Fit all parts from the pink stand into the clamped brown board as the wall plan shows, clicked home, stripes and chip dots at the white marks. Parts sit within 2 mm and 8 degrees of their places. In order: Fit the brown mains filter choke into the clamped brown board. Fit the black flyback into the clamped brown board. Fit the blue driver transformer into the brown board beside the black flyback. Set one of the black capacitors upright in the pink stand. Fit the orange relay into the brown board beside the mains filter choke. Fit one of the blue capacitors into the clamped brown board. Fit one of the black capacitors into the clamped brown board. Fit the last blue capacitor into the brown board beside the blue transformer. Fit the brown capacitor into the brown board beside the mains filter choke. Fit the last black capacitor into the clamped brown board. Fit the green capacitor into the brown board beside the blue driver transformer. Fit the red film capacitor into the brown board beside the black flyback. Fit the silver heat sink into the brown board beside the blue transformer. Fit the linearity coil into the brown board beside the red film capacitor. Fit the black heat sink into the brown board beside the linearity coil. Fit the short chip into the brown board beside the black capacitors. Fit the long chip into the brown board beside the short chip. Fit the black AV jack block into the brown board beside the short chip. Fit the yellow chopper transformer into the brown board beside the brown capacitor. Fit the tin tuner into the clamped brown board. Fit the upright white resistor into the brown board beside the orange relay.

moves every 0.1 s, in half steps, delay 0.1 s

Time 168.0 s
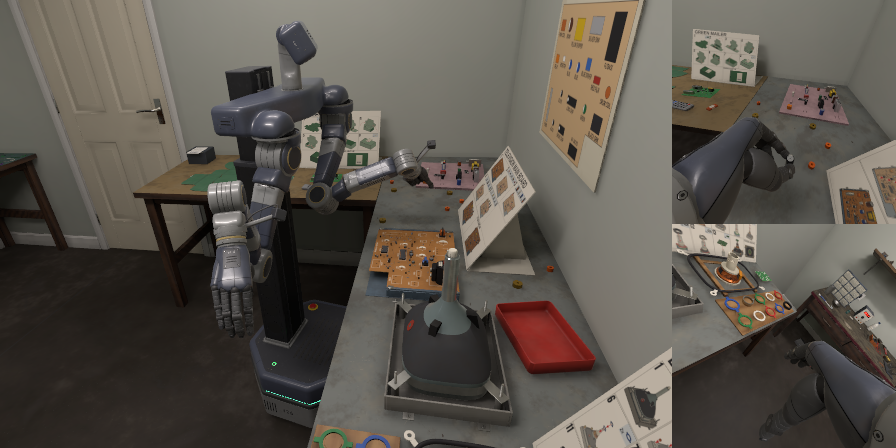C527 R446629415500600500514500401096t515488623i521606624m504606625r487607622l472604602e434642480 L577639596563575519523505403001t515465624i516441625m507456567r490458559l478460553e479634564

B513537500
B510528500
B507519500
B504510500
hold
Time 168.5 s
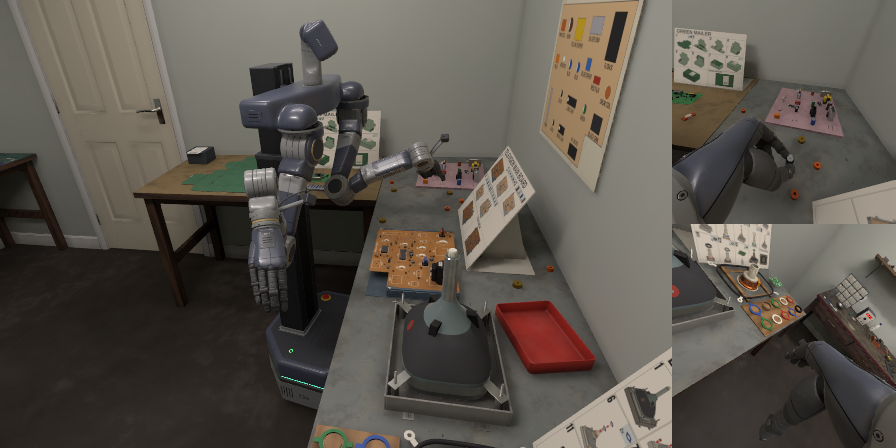C527 R459629430500600500514500401096t515488623i521606624m504606625r487607622l472604602e447642495 L590639611563575519523505403001t515465624i516441625m507456567r490458559l478460553e492634579

hold
hold
hold
hold
hold
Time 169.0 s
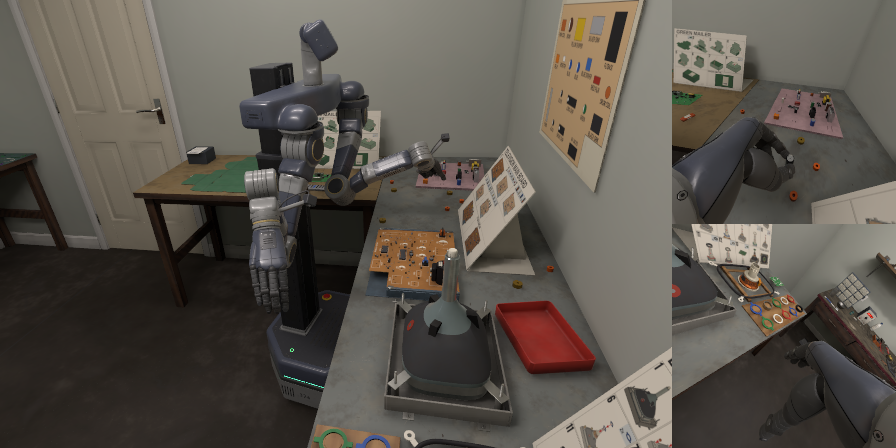C527 R459630430500600500514500401096t515488623i521606624m504606625r487607622l472604602e447642496 L590638611563575519523505403001t515465624i516441625m507456567r490458559l478460553e493634580

L498502502
L498506506500502500500
L500514510e502514516
L502522516500504502500e504522526
L504528520500504504500e503528534
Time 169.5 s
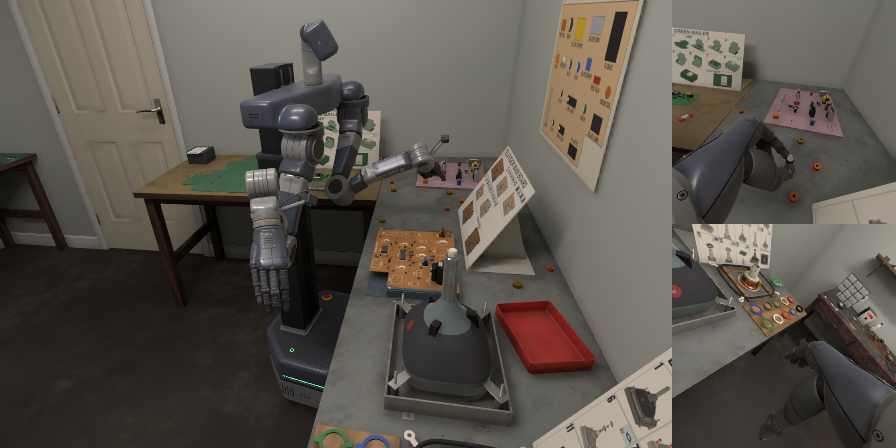C527 R459630430500600500514500401096t515488623i521606624m504606625r487607622l472604602e447642496 L590640612563575519522506403001t515465624i516441625m507456567r490458559l478460553e493636581

L504532526500506504500e503530542
L503536530500506504500e503534550
L505538536500506504500e507536558
L509536542500508504500e509538566
L511534548500508502500e511536572
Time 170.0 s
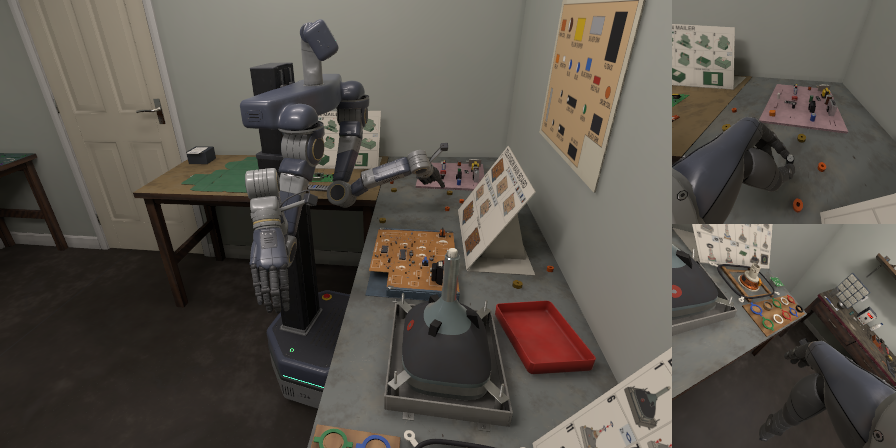C527 R459630430500600500514500401096t515488623i521606624m504606625r487607622l472604602e447642496 L592650618562577516516507402001t515465624i516441625m507456567r490458559l478460553e494645594

L513528552500510502500e515534580
L517522554500510502500e518528586
L521516556500510502500t500494498e522522588
L523508556500510502500t500495499e524516590
L523498556500512500500e528510593
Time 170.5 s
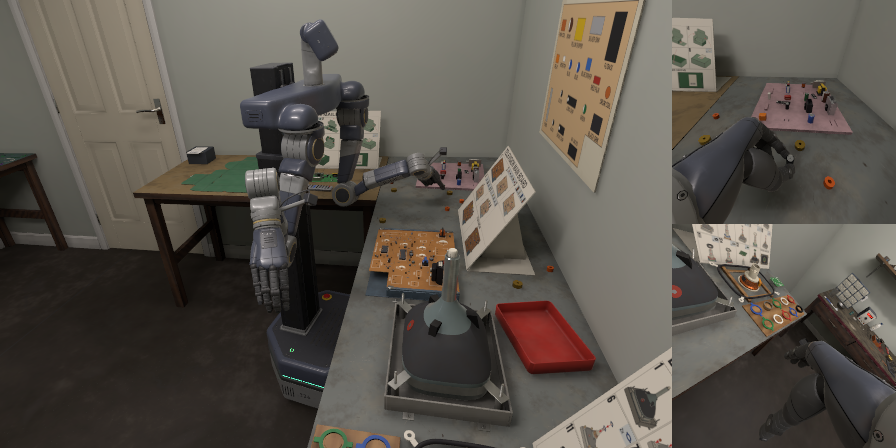C527 R459629430500600500514500401096t515488623i521606624m504606625r487607622l472604602e447642496 L597657632561578510507507401001t515464624i516441625m507456567r490458559l478460553e499654617

L525490554500512500500e530504595
R498498502 L525484552502510500500e534496591
L521484556502506502500e532490587
L517482556502502502500e535484581
L513478560502496504500e535480575
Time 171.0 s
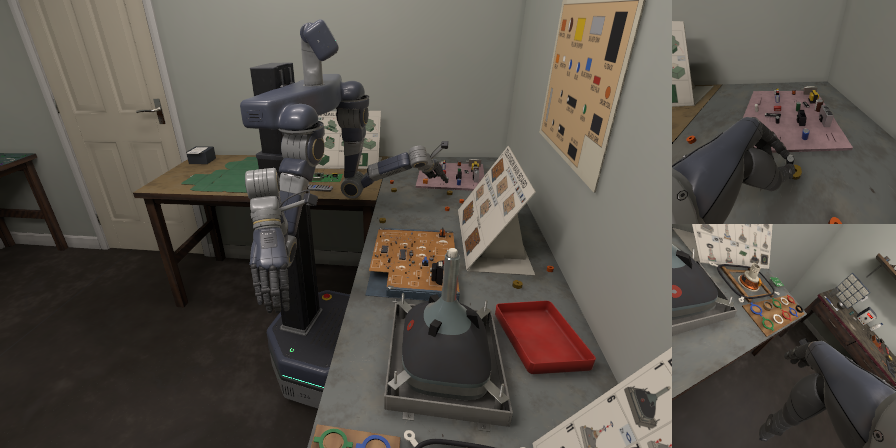C527 R459629430500600500514500401096t515488623i521606624m504606625r487607622l472604602e447642496 L604655647561579506498509400001t515465624i516441625m507456567r490458559l478460553e507654643

L507478562502490506500e535478567
L503478560502488506500e535478557
L501478556502486504500e531478549
L499478550500484504500e529478541
L497478542500486502500e525480530
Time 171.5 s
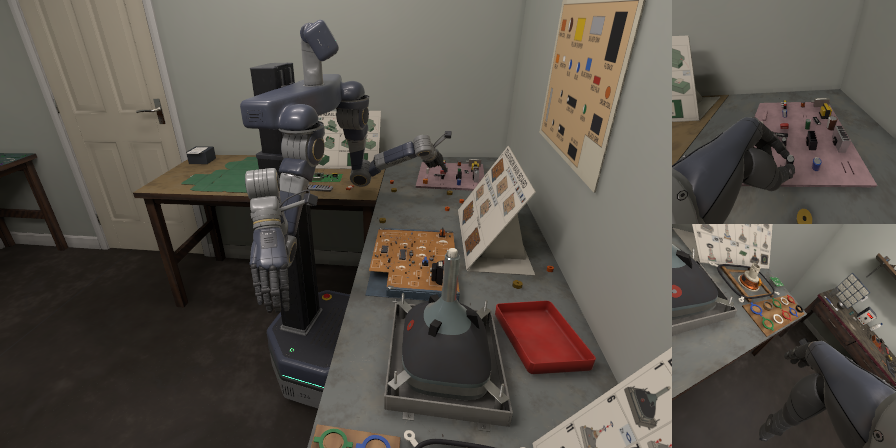C527 R459630430500600500514500401096t515488623i521606624m504606625r487607622l472604602e447642496 L606649663557581512506511401001t515465624i516441625m507456567r490458559l478460553e516648660

L497482532500490502500e518484522
L498488520500492502500e514488514
L498492510e508494508
hold
hold
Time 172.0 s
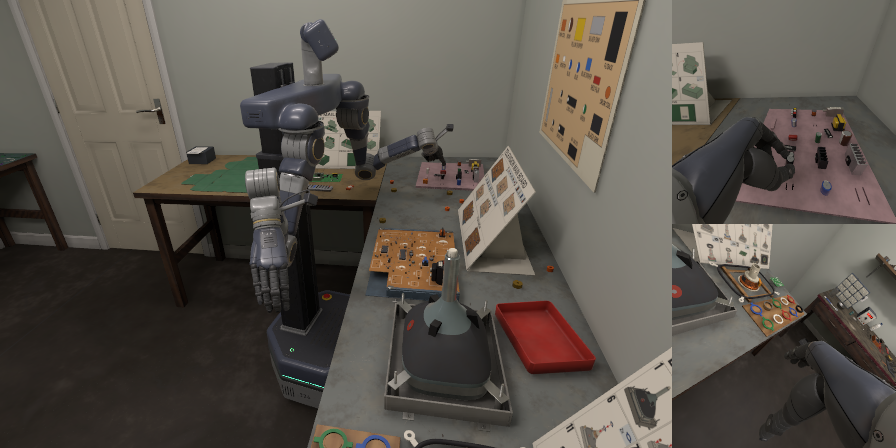C527 R459629430500600500514500401096t515488623i521606624m504606625r487607622l472604602e447642496 L606645670554582517515511402001t515465624i516441625m507456567r490458559l478460553e521644666

hold
hold
L502520500
L504540498
L506552498
L506556498500498498500e478512484
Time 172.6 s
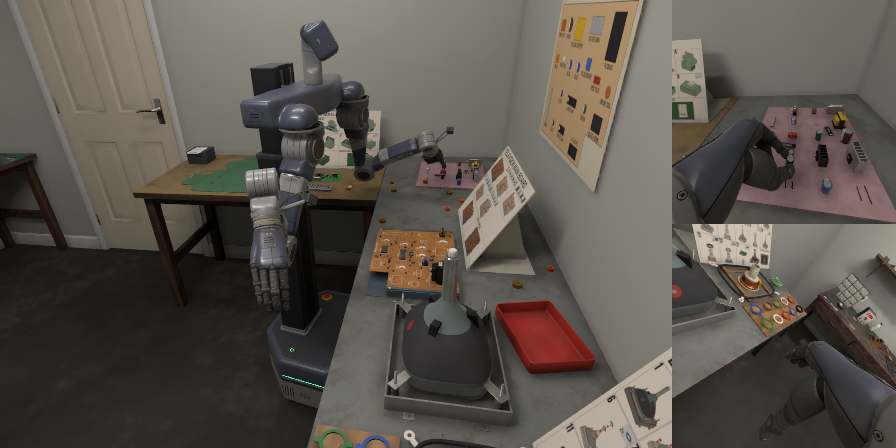C527 R459629430500600500514500401096t515488623i521606624m504606625r487607622l472604602e447642496 L606649670554582517515511402001t515465624i516441625m507456567r490458559l478460553e519646664

L504552498e480510486
L500544500e480508486
L498534500
L498522502
L500514502
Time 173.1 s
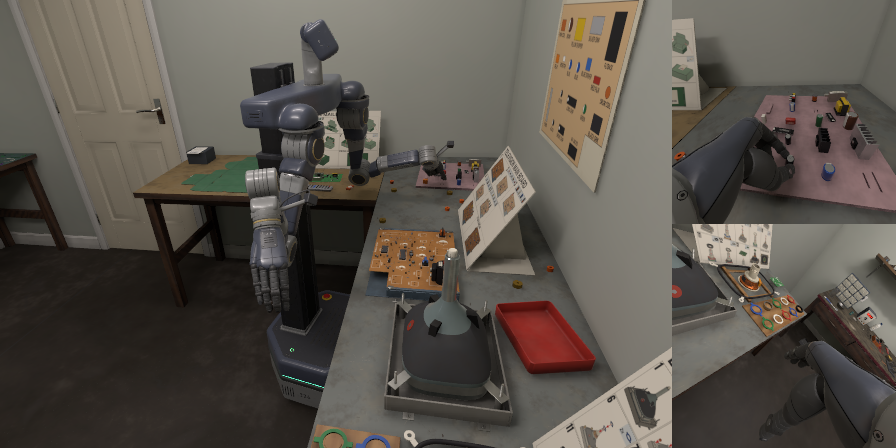C527 R459629430500600500514500401096t515488623i521606624m504606625r487607622l472604602e447642496 L607663670555582518516511402001t515465624i516441625m507456567r490458559l478460553e514648660

L500508502
hold
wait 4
L498498500
hold
hold
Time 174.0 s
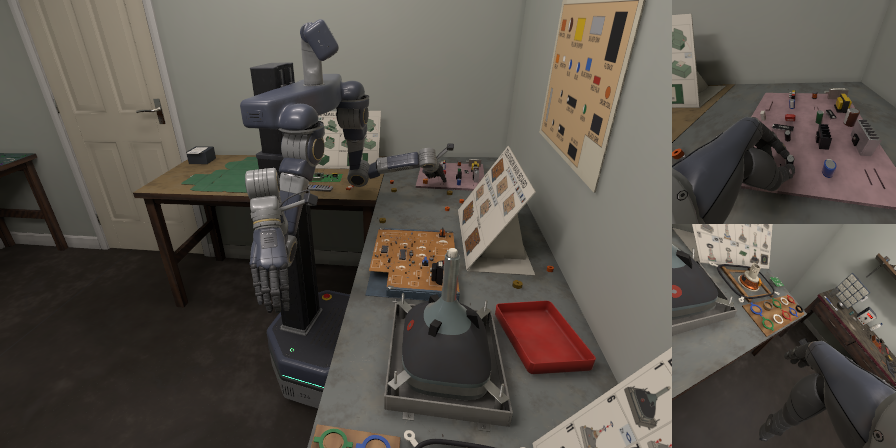C527 R459629430500600500514500401096t515488623i521606624m504606625r487607622l472604602e447642496 L607665670555582518516511402001t515465624i516441625m507456567r490458559l478460553e513649659

L498500502
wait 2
L498500500502500500500
Li500504499
L498502502
L498504502
hold
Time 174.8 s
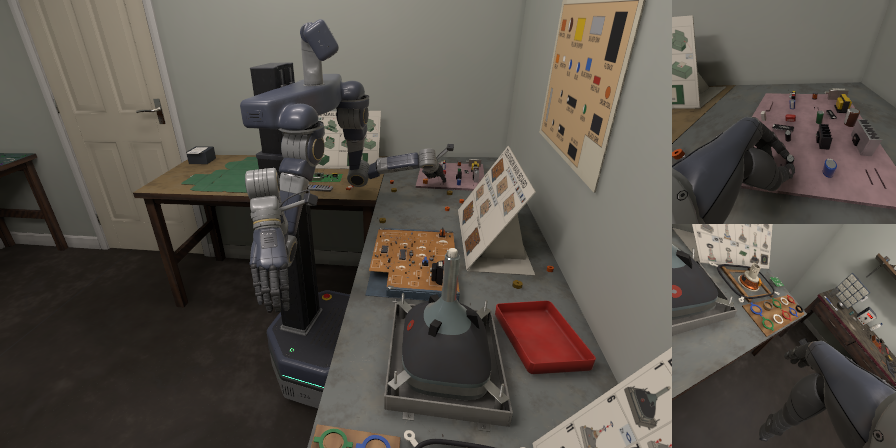C527 R459629430500600500514500401096t515488623i521606624m504606625r487607622l472604602e447642496 L607665670555582518516512402001t515464624i516440625m507456567r490458559l478460553e513649659

L498502500
L498504502
hold
hold
L500500500
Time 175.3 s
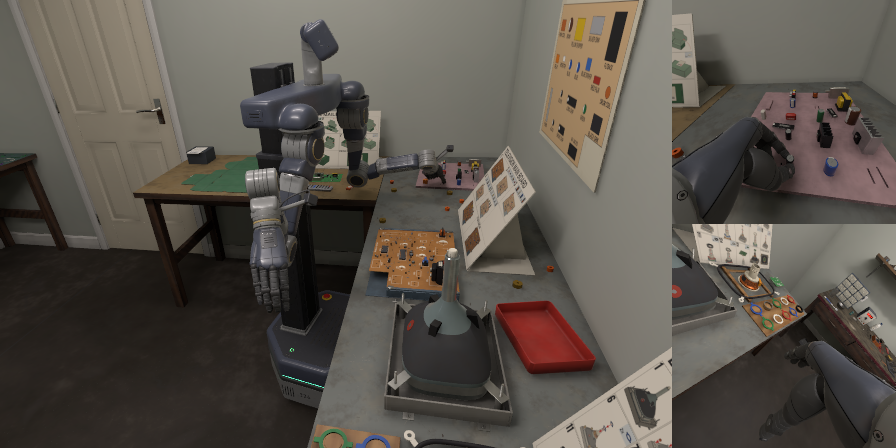C527 R459629430500600500514500401096t515488623i521606624m504606625r487607622l472604602e447642496 L607666670555582518516512402001t515464624i516440626m507456567r490458559l478460553e512649658

hold
hold
hold
L498500502
L498502502498500498500
L498504502498500496500
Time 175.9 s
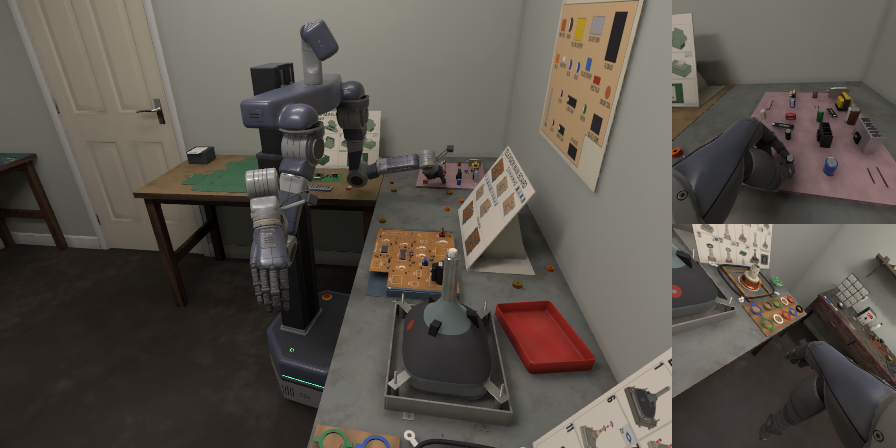C527 R459629430500600500514500401096t515488623i521606624m504606625r487607622l472604602e447642496 L607666670555582518516511402001t515464624i516440626m507456567r490458559l478460553e512649658

hold
L498500502500500498500
L498500500
hold
hold
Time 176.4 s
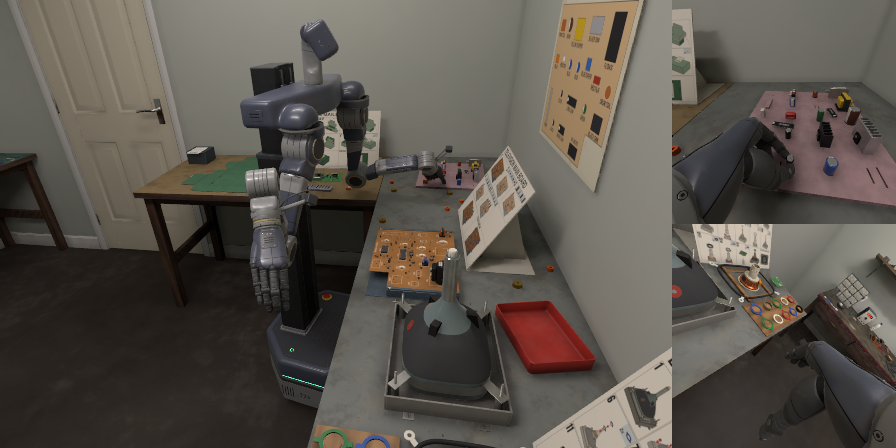C527 R459629430500600500514500401096t515488623i521606624m504606625r487607622l472604602e447642496 L607667670557581518516511402001t515464624i516440626m507456567r490458559l478460553e511650657

hold
Lt500497499i500502499
Lt500499500i500501500
Lt500502500i500498500
Lt500503500i500497500
Lt500504500i499496500
Lt500507500i499494500m500500502r500500502l500500501
Lr500501504l501501503
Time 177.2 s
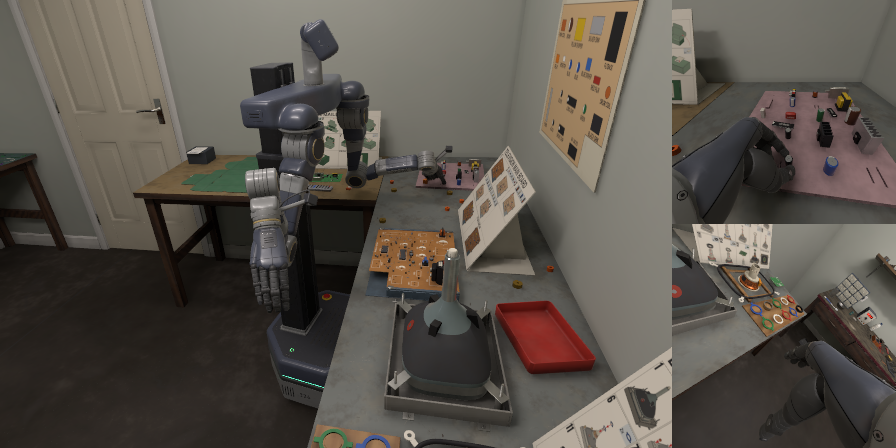C527 R459629430500600500514500401096t515488623i521606624m504606625r487607622l472604602e447642496 L607667670557581518516511402006t515467624i515437626m507456567r490458559l478460553e511650657

Lt500504500m500499503r500501505l501502503
Li500499500m500500502r500501504l501501503
Lm500500502
Lm499500502r500500502l500500502
Lm499500502
Lm500500502
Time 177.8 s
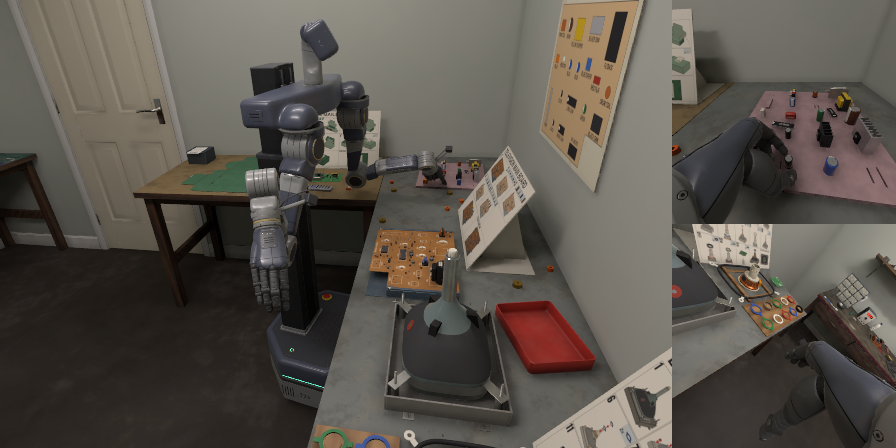C527 R459629430500600500514500401096t515488623i521606624m504606625r487607622l472604602e447642496 L607667670557581518516511402014t515473624i515432626m506456571r490460566l479461559e511650657

Lm500500502l500499501
L498496502m500500502
L496488502
L494478500
L492468500e506496512
L492464500m500500501e510494514
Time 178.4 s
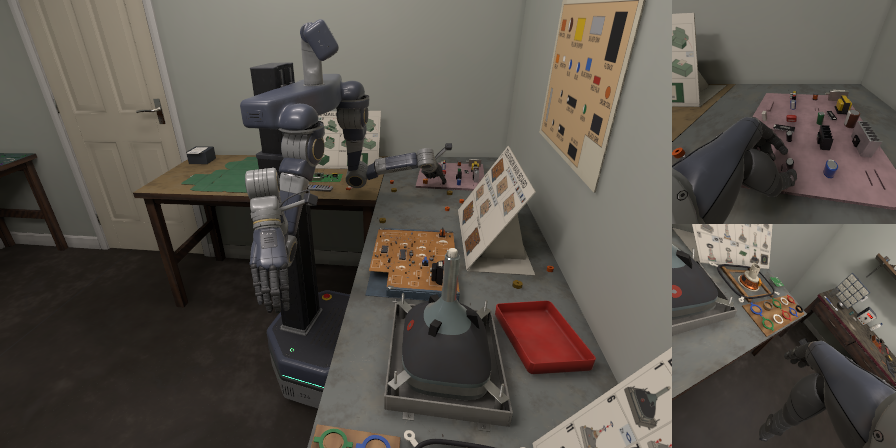C527 R459629430500600500514500401096t515488623i521606624m504606625r487607622l472604602e447642496 L606663670556581518516510402014t515473624i515432626m506456574r490460566l479461560e511649657

L494464500e510494512
L496474498e508496508
L498488500
hold
hold
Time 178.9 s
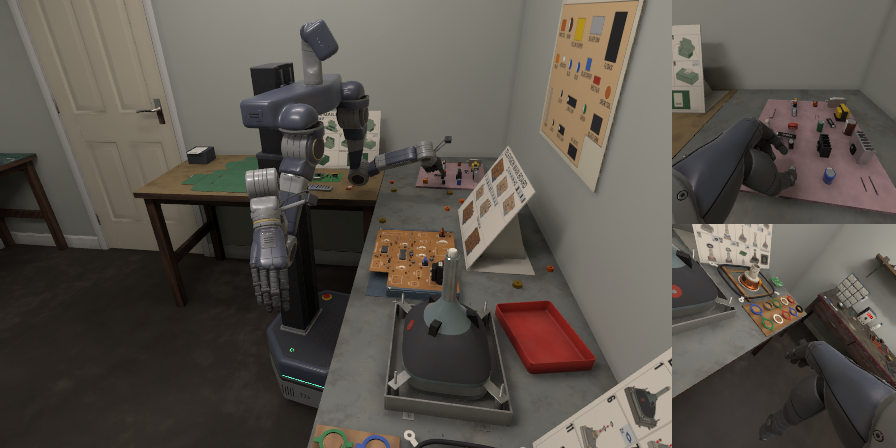C527 R459629430500600500514500401096t515488623i521606624m504606625r487607622l472604602e447642496 L605657669557581518516511402014t515473624i515432626m506456574r490460566l479461560e513648660

L498500502
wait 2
L504492506506508504500t500502500i500499500
L512484514514516510500
L518474522522522516500
L522468526528530520500
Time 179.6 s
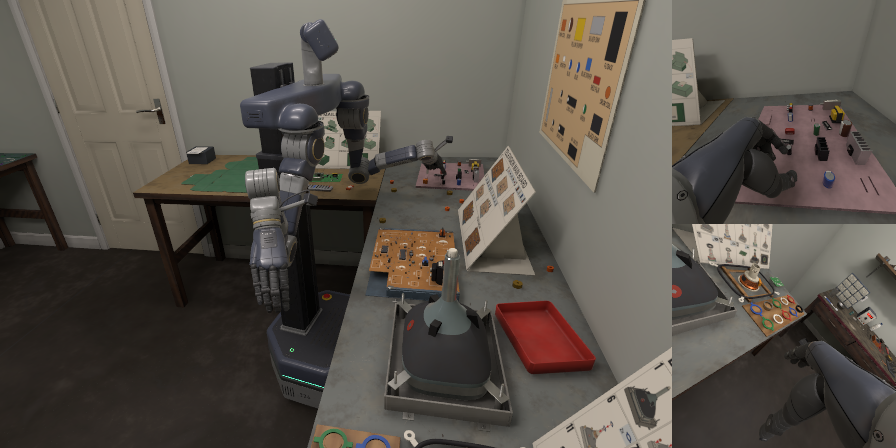C527 R459629430500600500514500401096t515488623i521606624m504606625r487607622l472604602e447642496 L607654671554582519507518402016t514475624i515431626m506456574r490460566l479461560e514647662

L524466524530534523500e513466554
L524466520530534523500e513462554
L524464518528534522500e511462550
L524464516526536522500e509460548
L526464512526536522500e511456548
